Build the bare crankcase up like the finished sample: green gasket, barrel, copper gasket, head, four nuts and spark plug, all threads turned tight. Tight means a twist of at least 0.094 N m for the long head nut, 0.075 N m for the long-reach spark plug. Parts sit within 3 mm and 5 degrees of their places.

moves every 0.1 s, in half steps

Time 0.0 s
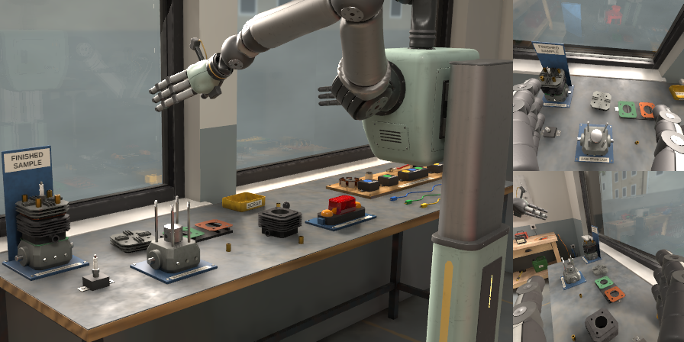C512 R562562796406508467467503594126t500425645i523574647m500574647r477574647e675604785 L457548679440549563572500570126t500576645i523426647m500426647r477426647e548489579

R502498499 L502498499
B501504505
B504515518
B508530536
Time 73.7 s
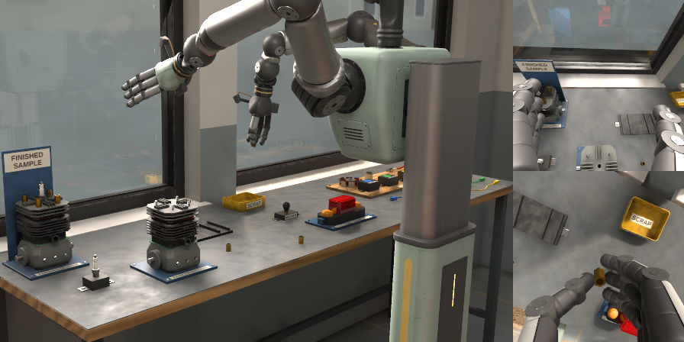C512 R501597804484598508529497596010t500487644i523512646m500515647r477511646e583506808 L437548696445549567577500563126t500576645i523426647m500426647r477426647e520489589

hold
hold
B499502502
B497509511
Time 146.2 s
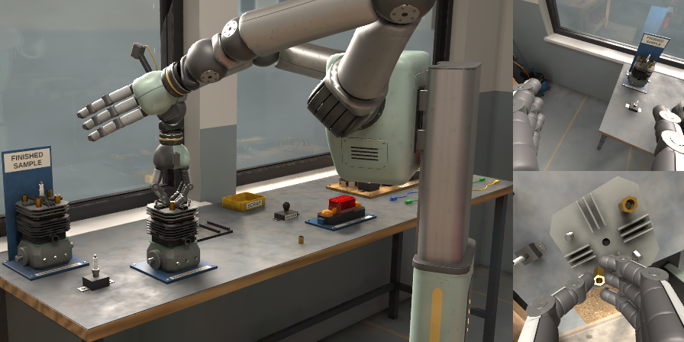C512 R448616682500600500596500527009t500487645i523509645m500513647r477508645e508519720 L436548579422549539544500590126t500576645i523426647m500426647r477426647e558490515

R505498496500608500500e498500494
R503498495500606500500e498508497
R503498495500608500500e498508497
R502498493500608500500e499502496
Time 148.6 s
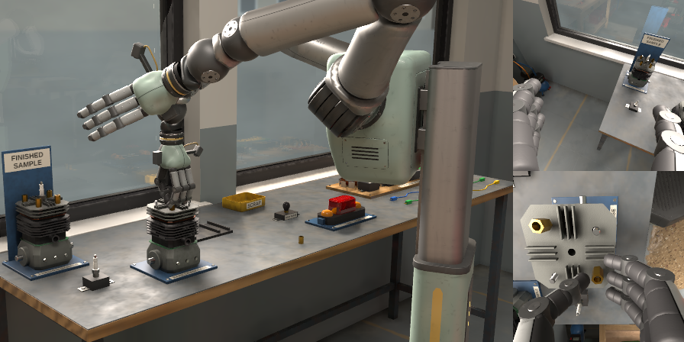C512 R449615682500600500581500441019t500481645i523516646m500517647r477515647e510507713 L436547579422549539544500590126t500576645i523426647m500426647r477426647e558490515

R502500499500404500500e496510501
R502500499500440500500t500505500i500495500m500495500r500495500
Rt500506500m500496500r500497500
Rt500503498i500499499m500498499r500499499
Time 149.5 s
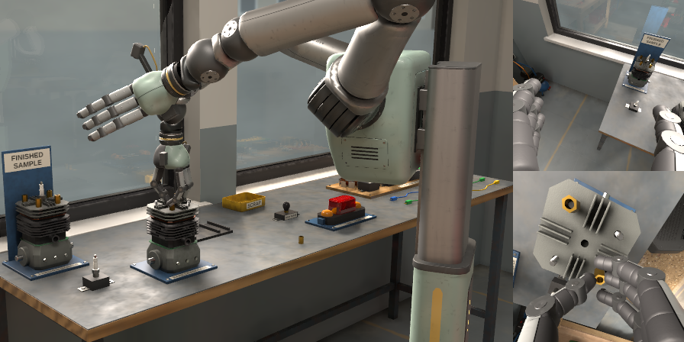C512 R448615682500600500596500470008t500489643i523503642m500514647r477502643e510507713 L436548579422549539544500590126t500576645i523426647m500426647r477426647e558490515

R503500498500532500500t500521489i500493498m500483493r500494497
R505500496500538500500r500497499
R505500496500538500500t500519490m500480492
R505500496500538500500
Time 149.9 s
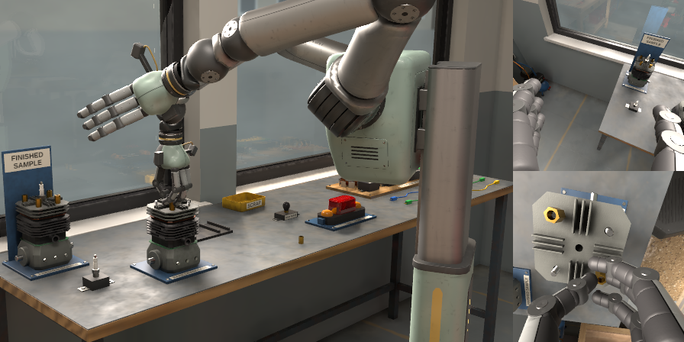C512 R448616682500600500584500446007t500490643i523498641m500515647r477498641e509510715 L436547579422549539544500590126t500576645i523426647m500426647r477426647e558490515

R503500498500540500500r500499500
R503500498500540500500m500479492
R503500498500540500500
R503500498500540500500
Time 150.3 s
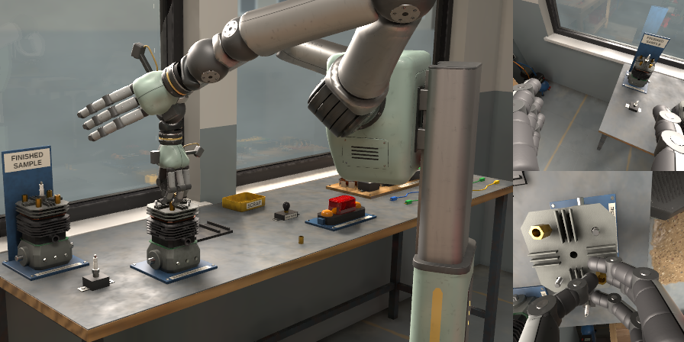C512 R448616683500600500565500424007t500491643i523498641m500515647r477497641e509512716 L436547579422549539544500590126t500576645i523426647m500426647r477426647e558490515

R503500498500538500500
R502500499501538502500
R502500499501540502500i500499500m500477491
R502500499500540500500
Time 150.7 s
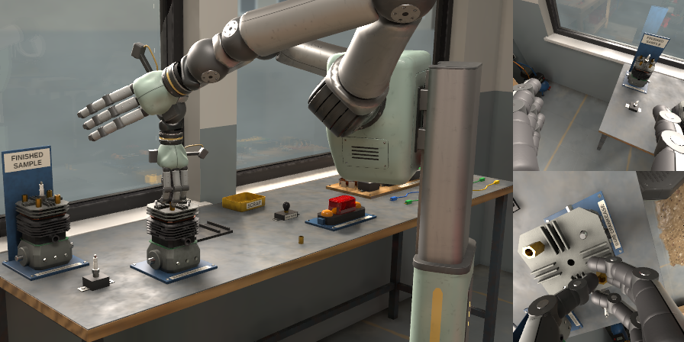C512 R448615683500600500541500409007t500491643i523497641m500516648r477497641e509515718 L436547579422549539544500590126t500576645i523426647m500426647r477426647e558490515

R502500499500536500500
R502502499501528502500
R502502499501518502500t500517491m500475489r500499500
R503500498500500500500
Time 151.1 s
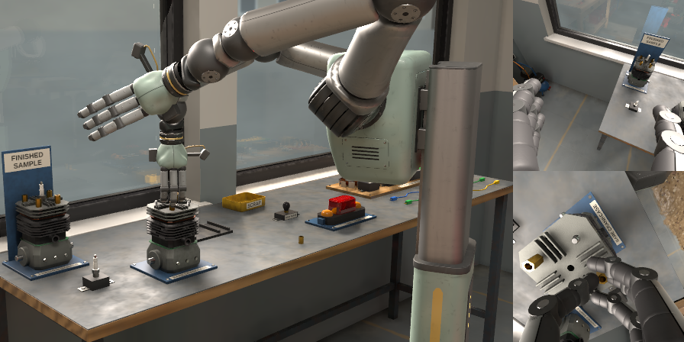C512 R448615683500600500524500403007t500492643i523497641m500516648r477497641e508516719 L436547579422549539544500590126t500576645i523426647m500426647r477426647e558490515

hold
hold
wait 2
R500500497500502500500
R500502497500512500500
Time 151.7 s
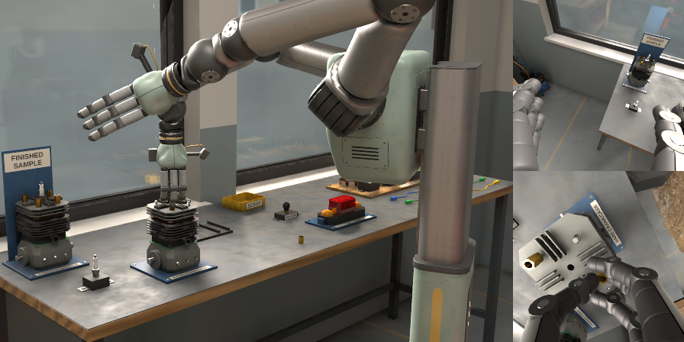C512 R448615683500600499526499403007t500492643i523497641m500516648r477496641e508516719 L436547579422549539544500590126t500576645i523426647m500426647r477426647e558490515

R502502496501522502500t500516492m500474488
R502502496501526502500
R500502497500526500500
R500504497500518500500
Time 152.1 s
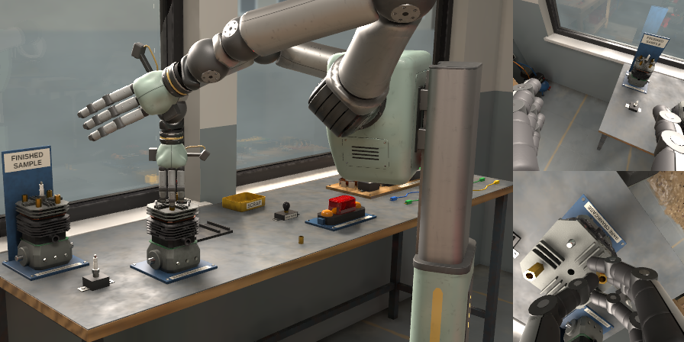C512 R449615683500600499509499400007t500491643i523497641m500516648r477496641e508518720 L436547579422549539544500590126t500576645i523426647m500426647r477426647e558490515

hold
hold
R499502496500512500500
R501502494500520500500
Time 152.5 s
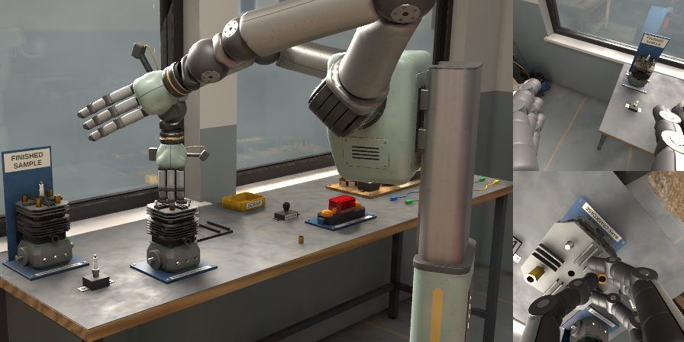C512 R449615683500600499502499400008t500491643i523497641m500516648r477496641e508518720 L436547579422549539544500590126t500576645i523426647m500426647r477426647e558490515

R501504494501516502500
hold
hold
R500504497500512500500t500516492i500499500m500473487
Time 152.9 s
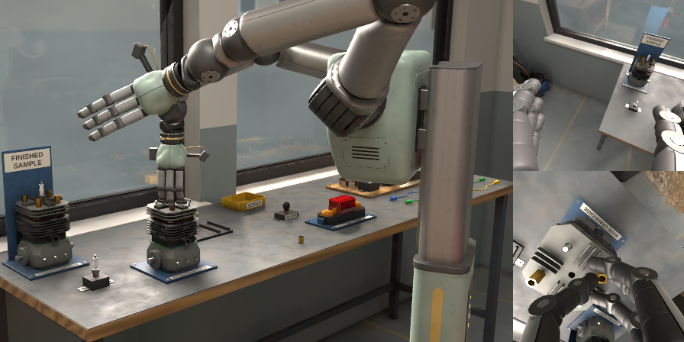C512 R449615683500600500497500400008t500491643i523497641m500516648r477496641e508519721 L436547579422549539544500590126t500576645i523426647m500426647r477426647e558490515

R500504497500522500500
R502504496500518500500
hold
hold
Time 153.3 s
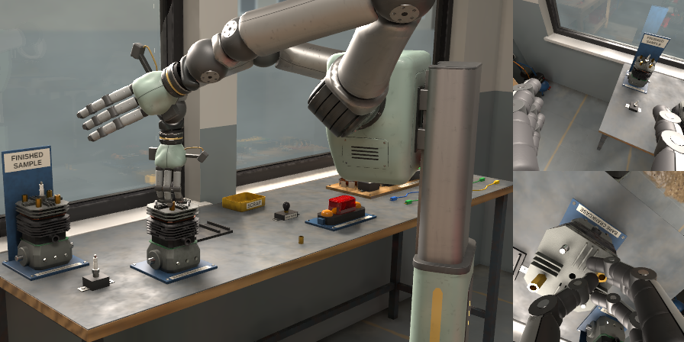C512 R448615683500600500487500401007t500491643i523496641m500516648r477496641e508520721 L436548579422549539544500590126t500576645i523426647m500426647r477426647e558490515

hold
R505502493t500512495m500481492
Rt500504499m500493498
R504502492t500499500m500501500
Ri500501500r500501500
R503502490t500500499i500502500r500502500
R503500490t500500499m500501499
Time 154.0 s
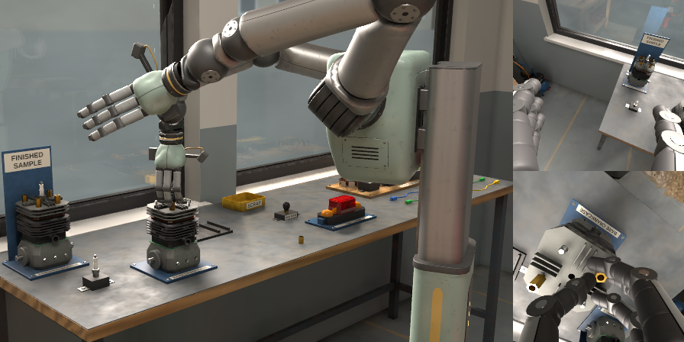C512 R448615683500600500487500401012t500488644i523497641m500517648r477497641e508520720 L436547579422549539544500590126t500576645i523426647m500426647r477426647e558490515

R503500490t500498499i500504500m500503499r500504500
R503500490t500493500i500512503m500506500r500512503
Rt500490500i500517504m500505500r500517504
Rt500490501i500516505m500501500r500516505
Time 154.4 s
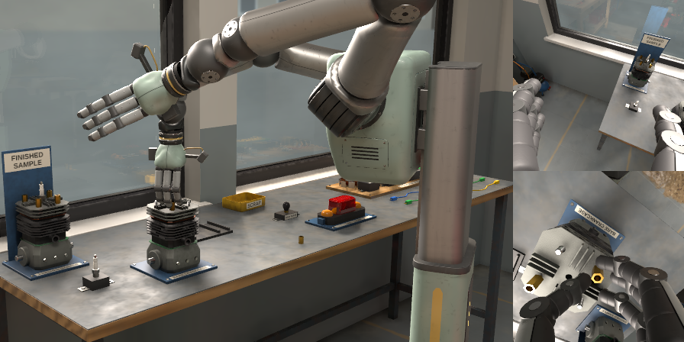C512 R448615682500600500487500401024t500481644i523509644m500522647r477509644e508520720 L436547579422549539544500590126t500576645i523426647m500426647r477426647e558490515

Ri500512503r500512503
Rt500499501m500497500r500507502
R503496498i500505501m500498500r500505501
R500480497
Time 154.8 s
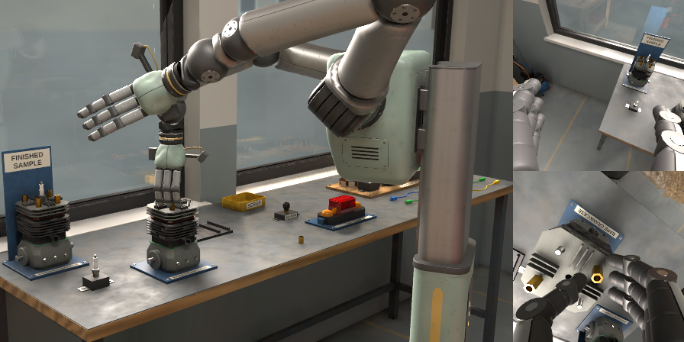C512 R448615682500600500487500401025t500478645i523518647m500520647r477519646e508520720 L436547579422549539544500590126t500576645i523426647m500426647r477426647e558490515

R498458501501500502500e507466492
R496436514501496507500i500501500e520446509
R499428531500492516500e533444538
R522442554502488524500
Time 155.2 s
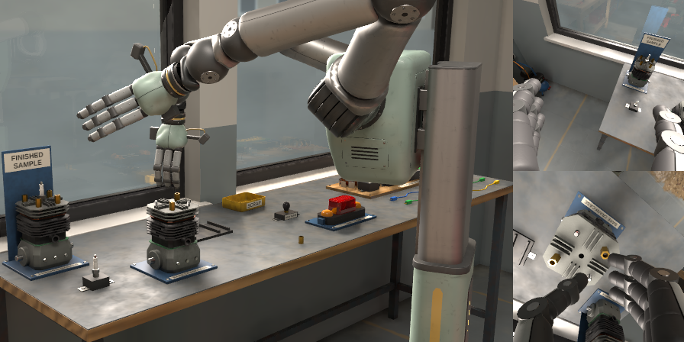C512 R447601687491600500491499400024t500478645i523520647m500520647r477520646e512509724 L436548579422549539544500590126t500576645i523426647m500426647r477426647e558490515

R549466571503482533500
R572494581508478539500e590500638
R586514579512476541500
R593530574517474535500
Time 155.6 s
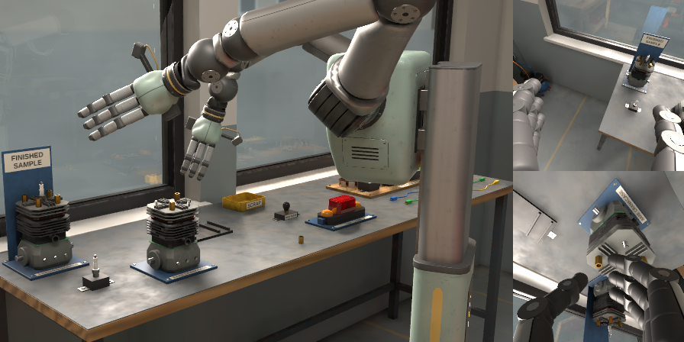C512 R462601705463593503507506400024t500478645i523520647m500520647r477520646e531506751 L436547580422549539545500590126t500576645i523426647m500426647r477426647e558490515

R592540567520472522500
R592548564525472508500e570528565
R588550563524474498500e561526551
R587552561524474491500e557532546
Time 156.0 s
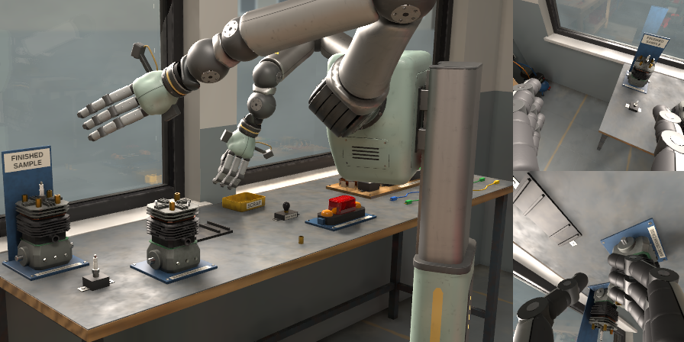C512 R481611720456589510527523406024t500478645i523520647m500520647r477520646e547511765 L436547579422549539544500590126t500576645i523426647m500426647r477426647e558490515

R589556560523472487500e563550550
R589560557523472487500e572572555
R589560557521474488500e578586550
R589562554518474481500e581574540
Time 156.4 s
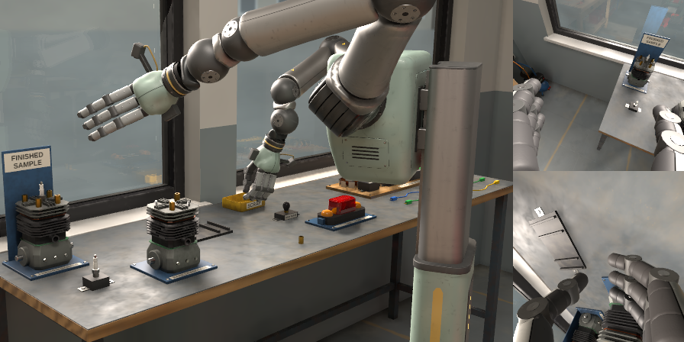C512 R501624734463591516548533419024t500478645i523520647m500520647r477520646e562524776 L436547579422549539545500590126t500576645i523426647m500426647r477426647e558490515

R587562551510474471500
R586562547501476463500
R583564543494476461500e565544514
R588570540487476462500e568546512
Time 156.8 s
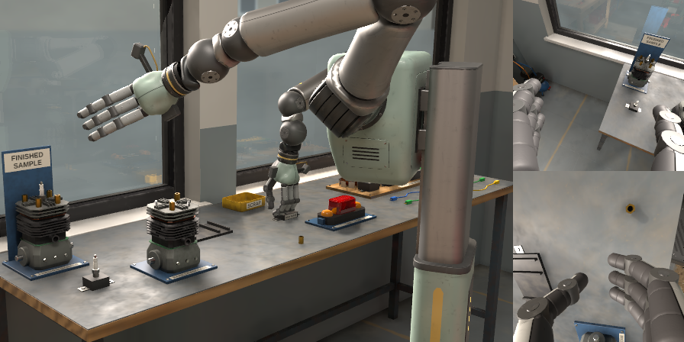C512 R520639744486598510569517430024t500478645i523520647m500520647r477520646e577534781 L436548579422549539544500590126t500576645i523426647m500426647r477426647e558490515

R586568534485480468500
R577562523487488477500e551534503
R562554510492494486500e538532503
R538540500
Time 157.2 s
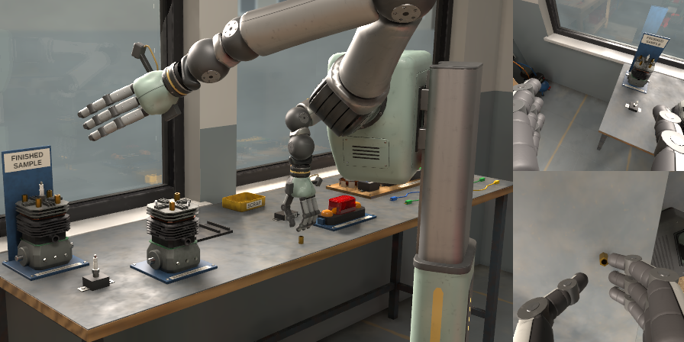C512 R536651749500600501576500435024t500478645i523520647m500520647r477520646e589542782 L436547579422549539544500590126t500576645i523426647m500426647r477426647e557490515

R519528495499500498500
R506514495
hold
hold
hold
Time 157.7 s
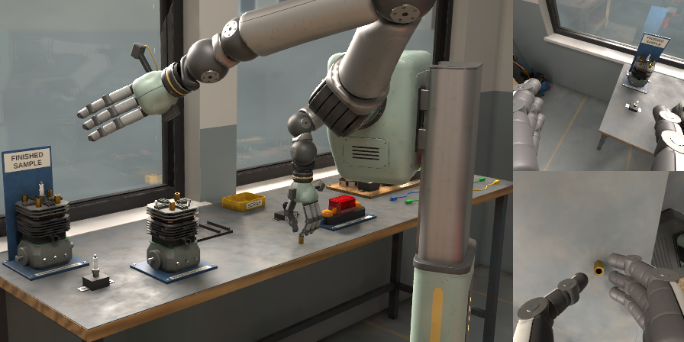C512 R537654748500600500576500435024t500478645i523520647m500520647r477520646e590543782 L436547579422549539544500590126t500576645i523426647m500426647r477426647e557490515

hold
hold
R499498496
hold
hold
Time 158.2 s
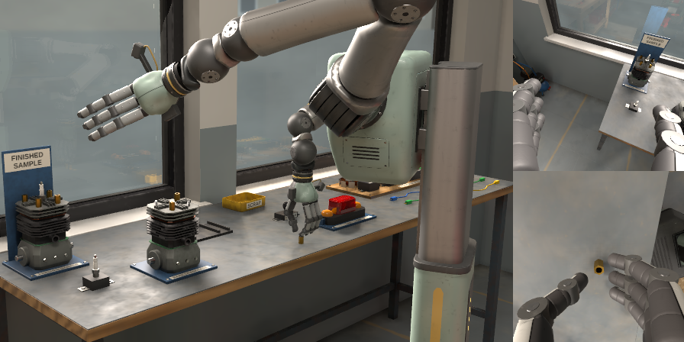C512 R537654748500600500576500435024t500478645i523520647m500520647r477520646e590543782 L436547579422549539544500590126t500576645i523426647m500426647r477426647e557490515

hold
R503514498501498502500t500502500i500499500m500498499r500499500
R506528498t500504499i500498500m500497499
R506528498500498500500t500501500i500499500m500498500
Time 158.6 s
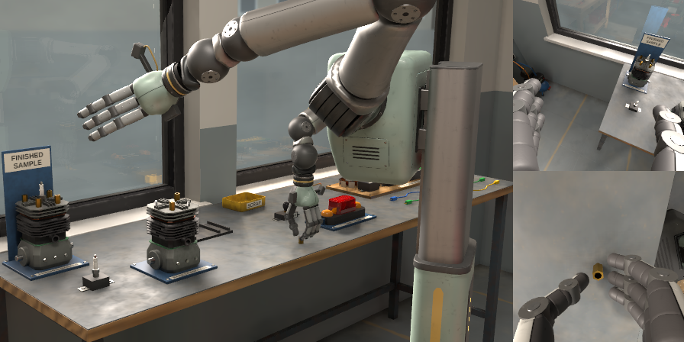C512 R537658748500600500577501436020t500480645i523519647m500518646r477519646e589544782 L436547579422549539544500590126t500576645i523426647m500426647r477426647e557490515

R502518499m500500501
R500510497m500501500
R502502496
hold
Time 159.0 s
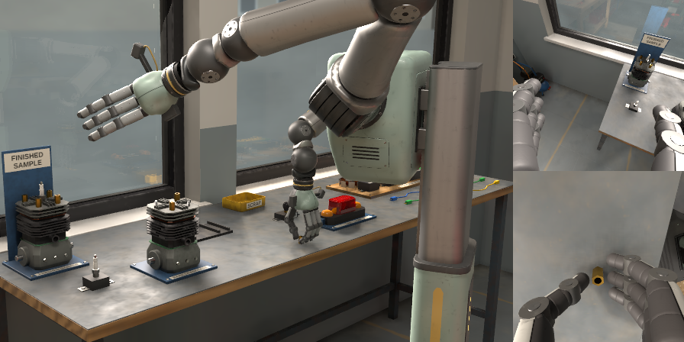C512 R537660748500600500577500436021t500480645i523519647m500518647r477519646e588545782 L436547579422549539544500590126t500576645i523426647m500426647r477426647e557490515

Rt500501500i500498500m500498500r500499500
Rt500505500i500495500m500495500r500495500
Ri500495500
Rt500505500i500495500m500495500r500495500
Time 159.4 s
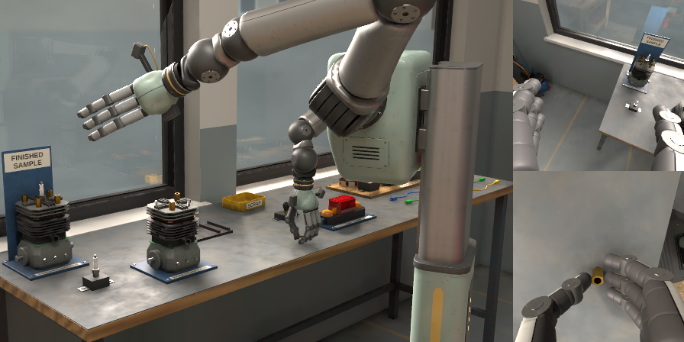C512 R537660748500600500577500436013t500483645i523515647m500515647r477515646e588545782 L436547579422549539544500590126t500576645i523426647m500426647r477426647e557490515

Rt500505500i500496500m500496500r500495500
Rt500503499i500498499m500498499r500499499
hold
Rt500503499i500498500m500497499r500499500
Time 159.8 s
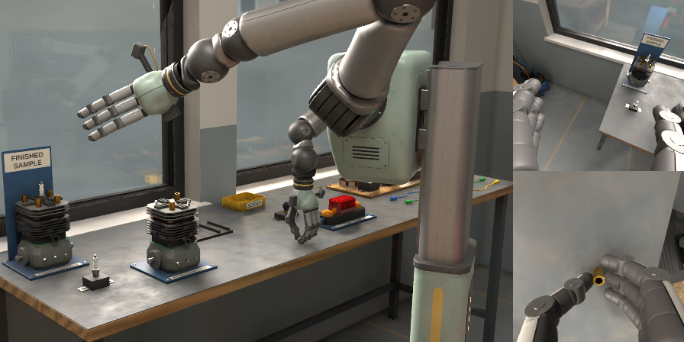C512 R537660748500600500577500436011t500486645i523512646m500514647r477513646e588545782 L436547579422549539544500590126t500576645i523426647m500426647r477426647e557490515

Rm500496499
Ri500499500
hold
R500498497
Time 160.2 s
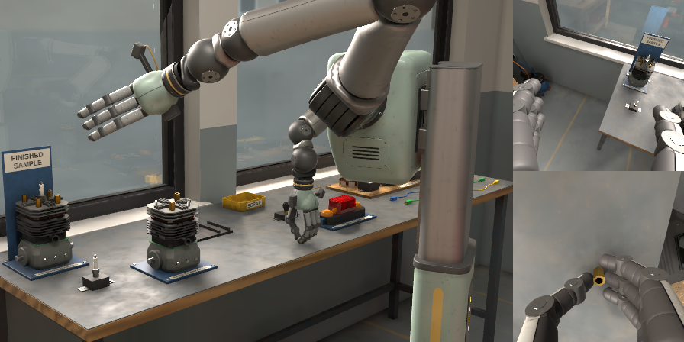C512 R537660748500600500577500436010t500486645i523510646m500514647r477511646e588545782 L436547579422549539544500590126t500576645i523426647m500426647r477426647e557490515

R499484498
R496468498
R478458497502494503500
R456456497508486507500
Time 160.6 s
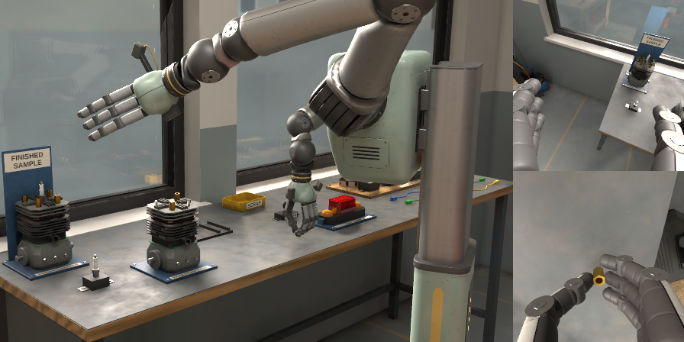C512 R534653748498600501579502438010t500486645i523510646m500514647r477511646e589544782 L436547579422549539544500590126t500576645i523426647m500426647r477426647e557490515

R438448486517466515500
R426444475525448521500
R425444467527438524500
R430448464530436525500
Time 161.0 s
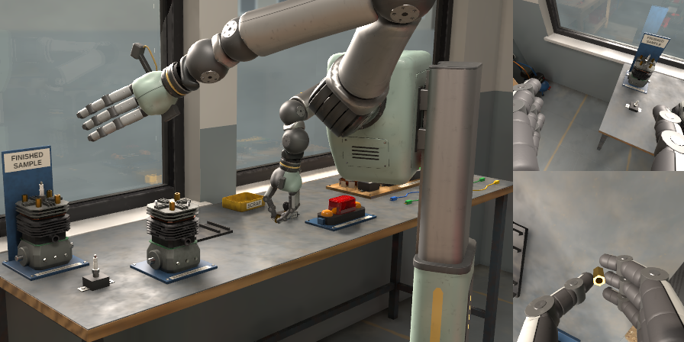C512 R518641744479597514594524475010t500486645i523510646m500514647r477511646e580540781 L436548579422549539544500590126t500576645i523426647m500426647r477426647e557490515

R435452460530434522500
R435454457528432516500
R435458457525432506500e448482490
R435458457524430498500e446474487
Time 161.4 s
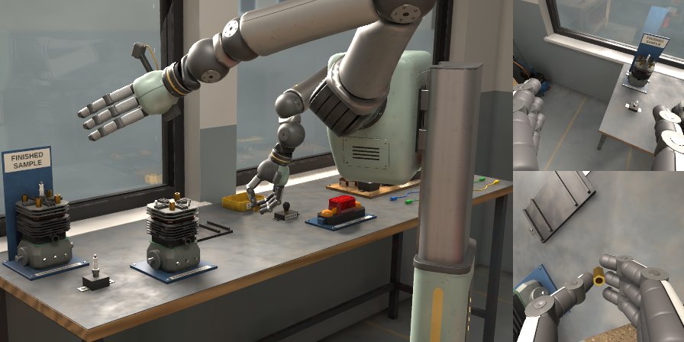C512 R503632736462591518590532529010t500486645i523510646m500514647r477511646e568537779 L436547579422549539544500590126t500576645i523426647m500426647r477426647e557490515

R435458457523430494500e449472484
R437458456523430494500e449470482
R441460455523432494500e454474481
R438460455526430494500
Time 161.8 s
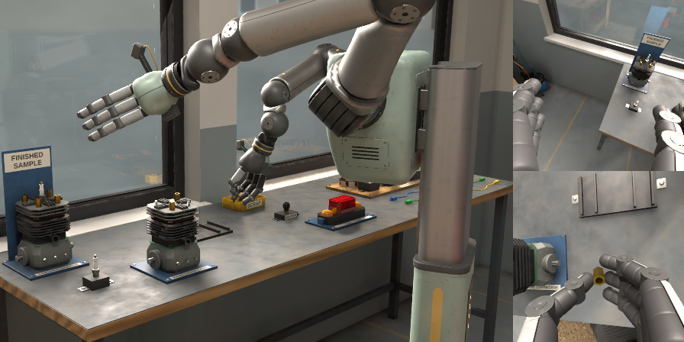C512 R489623727459590513563518576010t500486645i523510646m500514647r477511646e556530775 L436547579422549539544500590126t500576645i523426647m500426647r477426647e557490515

R438460452526430494500
R438462447524430491500
R435462447522432485500
R434462446518432478500e437462450
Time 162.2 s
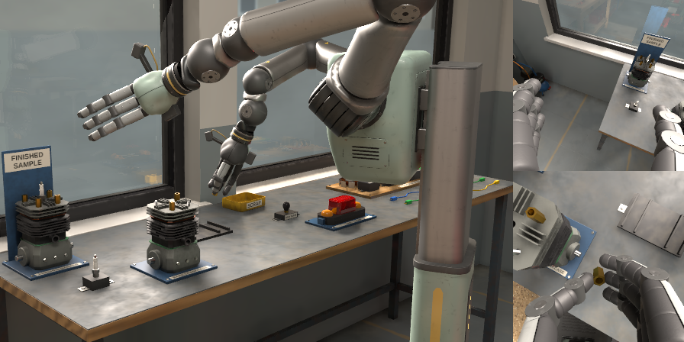C512 R474615716462592507517500599010t500486645i523510646m500514647r477511646e543524767 L436547579422549539544500590126t500576645i523426647m500426647r477426647e558490515

R434462443513434469500
R436464439510438461500
R437468430508440458500e411458395
R440472425504444461500e412456373
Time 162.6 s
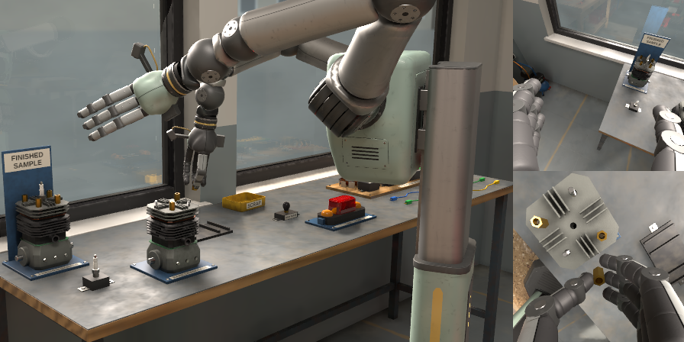C512 R460608702488599501469496595010t500486645i523511646m500514647r477511646e525514749 L436547579422549539544500590126t500576645i523426647m500426647r477426647e558490515

R461486429500464472500e431474388
R485504440499484483500e458490421
R504516463499494493500e476502458
R513520484
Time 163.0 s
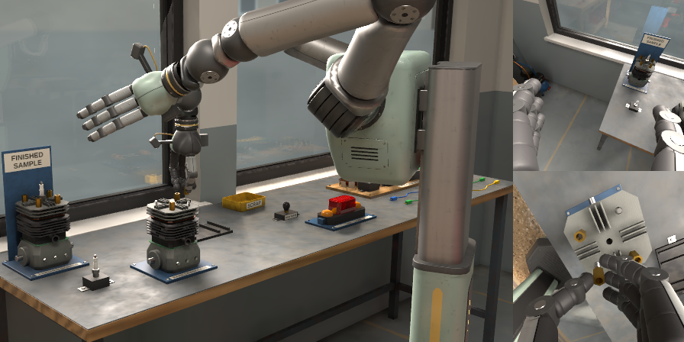C512 R457609691500600500457500590010t500486645i523511646m500514647r477511646e516509731 L436548579422549539544500590126t500576645i523426647m500426647r477426647e558490515

R512516496500500500500
hold
hold
hold
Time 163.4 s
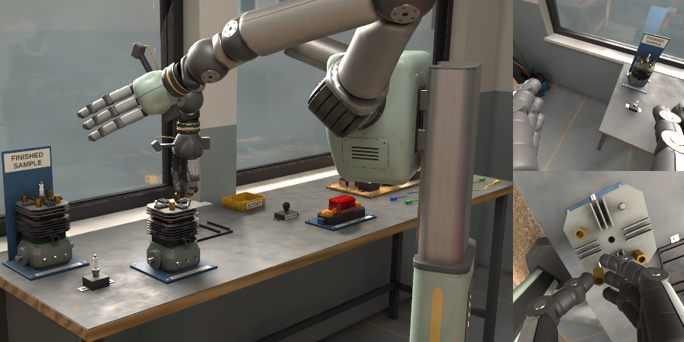C512 R458610691500600500457500590010t500486645i523511646m500514647r477511646e515510731 L436548579422549539544500590126t500576645i523426647m500426647r477426647e558490515

hold
hold
hold
R504500499
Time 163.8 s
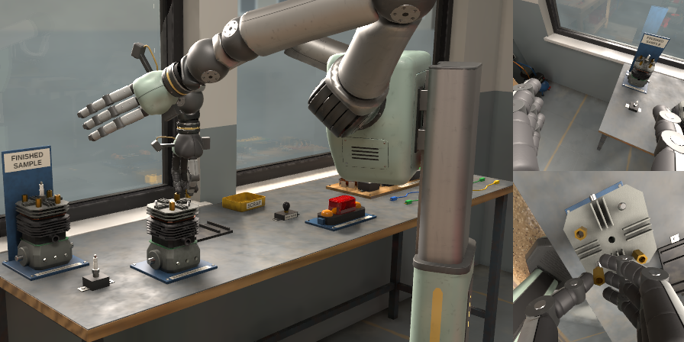C512 R458610691500600500457500590010t500486645i523511646m500514647r477511646e515510731 L436547579422549539544500590126t500576645i523426647m500426647r477426647e558490515

hold
hold
hold
R500508497
R500514497
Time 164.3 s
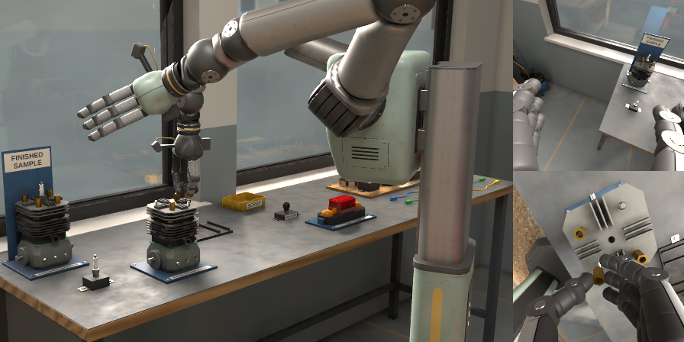C512 R458611692500600500457500590010t500486645i523511646m500514647r477511646e515510731 L436547579422549539544500590126t500576645i523426647m500426647r477426647e558490515

R502512496
R502506496500502500500
R503504498500516500500
R503504498500530500500
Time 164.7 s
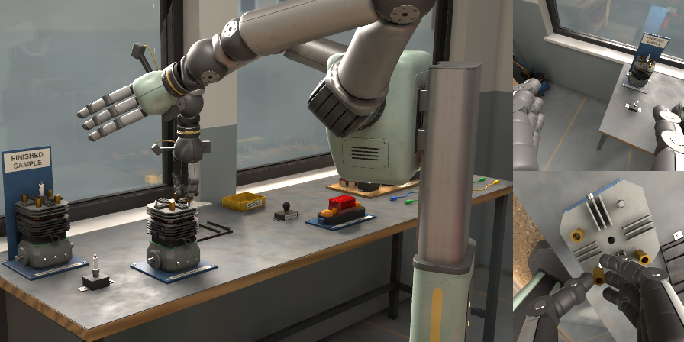C512 R458613691500600500465500594010t500486645i523511646m500514647r477511646e515512731 L436547579422549539544500590126t500576645i523426647m500426647r477426647e558490515

R502504496500536500500
R500504497501536502500
R500506497501538502500
R502508496500538500500
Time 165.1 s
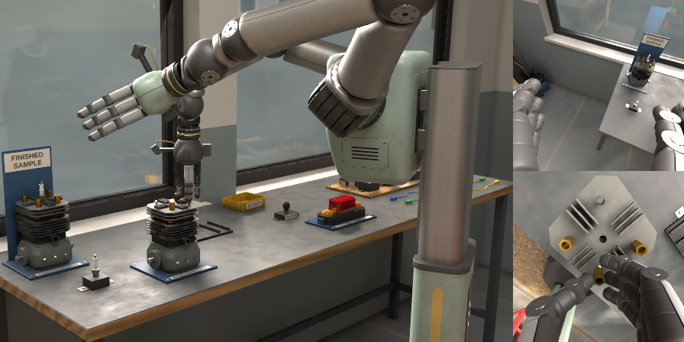C512 R458614691500600500492500600010t500486645i523511646m500514647r477511646e514514732 L436547579422549539544500590126t500576645i523426647m500426647r477426647e558490515

R502506496500536500500
R502506496500534500500
R502504496500522500500
hold
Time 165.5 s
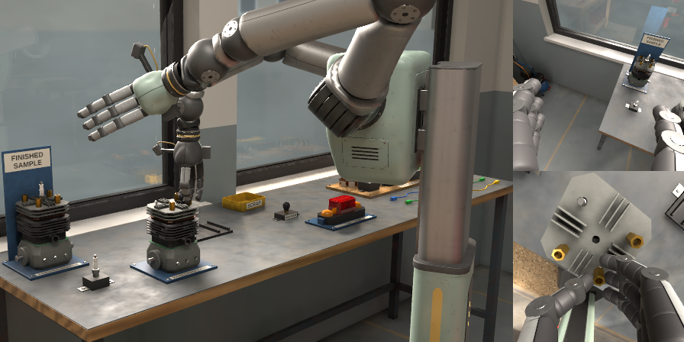C512 R458615691500600500512500599010t500486645i523511646m500514647r477511646e514517733 L436547579422549539544500590126t500576645i523426647m500426647r477426647e558490515

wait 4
R502500496
hold
hold
R502500496500544500500t500505498i500498499m500494498r500498499e498502497
R502500496500588500500t500507497i500497499m500492497r500497499e497506500
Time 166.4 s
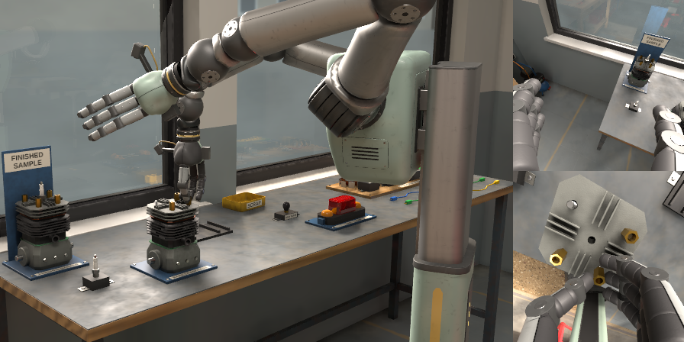C512 R458615691500600500533500594009t500487645i523510646m500514647r477511646e514517732 L436547579422549539544500590126t500576645i523426647m500426647r477426647e558490515

R502500496500602500500e497508500
R502500496500606500500e500508503
R503498498501606502500e499502498
R503498498501606502500i500499500e499502498
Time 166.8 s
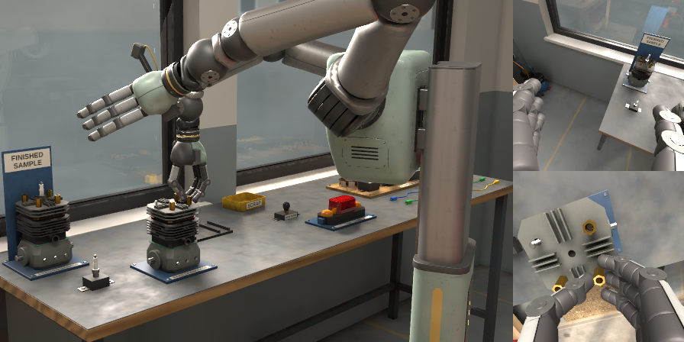C512 R458615691500600501590500543009t500487644i523508645m500514647r477509645e513517732 L436547579422549539544500590126t500576645i523426647m500426647r477426647e558490515

R503498498498606501500e498502497
R502498496498604501500t500507498e498506501
R502498496500604500500e498508501
R502498496500608500500e497508500
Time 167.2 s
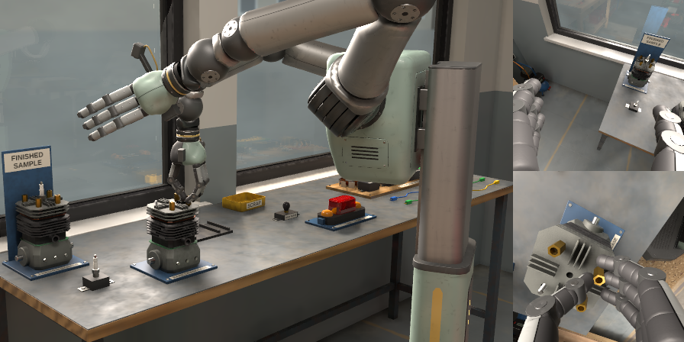C512 R458615691500600500594500467009t500487645i523507645m500513647r477509645e514517733 L436547579422549539544500590126t500576645i523426647m500426647r477426647e558490515

R503498495500606500500m500491497r500499499e499504498
R503498495501606502500t500508497i500499500e499504498
R501498494501604502500e499504498
R501498494498606501500e497506500
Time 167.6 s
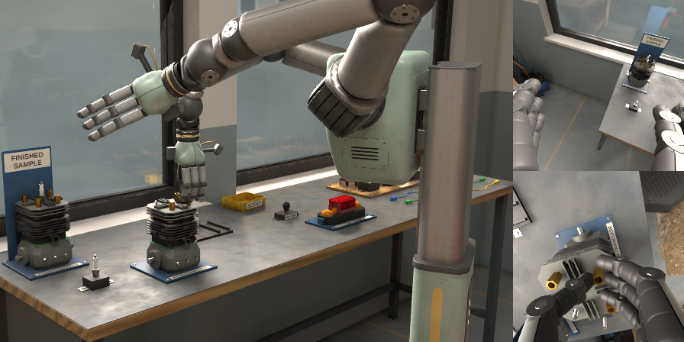C512 R458615691500600501542501409009t500486645i523506645m500513647r477507644e513517732 L436547579422549539544500590126t500576645i523426647m500426647r477426647e558490515

R501498494498604501500e498506501
R501500494498604501500e497508500
R501498494500606500500e498504497
R499498493500604500500e498504497
